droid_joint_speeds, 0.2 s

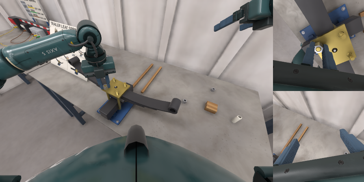R joints 96 72 -67 107 -101 72 28, 540 -349 351, 75 12 -65, 14 -99 -2, 98. L joints 85 38 -77 107 -91 101 84, 434 137 156, 0 0 -100, 27 -96 0, 18. Torso joints 405. Base. Head 0 48. Camera 108 0 481, 67 0 -74, 0 -100 0

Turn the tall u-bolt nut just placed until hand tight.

[-0.01, 0.01, -0.01, 0.01, -0.01, -0.01, 0.01, 0.11, 0.00, 0.01, -0.02, 0.02, -0.02, -0.03, -2.19, 1.00, 0.006, 0.000, 0.000, 0.00, 0.00, 0.00]
